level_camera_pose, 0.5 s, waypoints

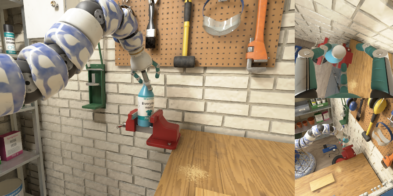R 9 44 700, 32 75 58, 87 1 -49, 71, tips 0 -44 147, 38 21 146, -38 22 146. Camera 1171, 0 17 99, 100 -2 0
R502511425532575558587501451071t500500500i500500500m500500500

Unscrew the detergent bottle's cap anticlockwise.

R500511424563574522532500405071i500501500
